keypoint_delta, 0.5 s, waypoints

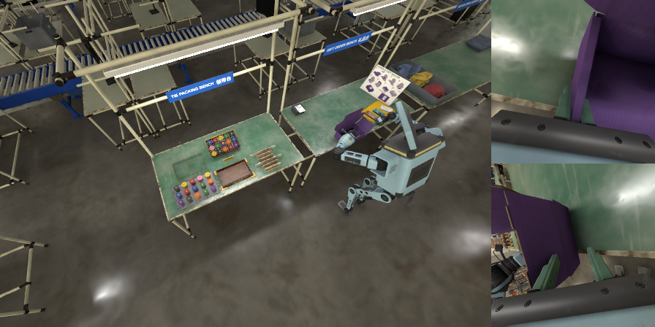R 1260 1659 1438, -74 67 -8, 62 72 32, 50. L 945 1725 1309, -17 93 34, 90 0 44, 9. Base. Camera 2548, -3 85 52, 100 4 0

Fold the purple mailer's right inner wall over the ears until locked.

R423496511499485468485492496 L500500499493499498507499505 B500500500
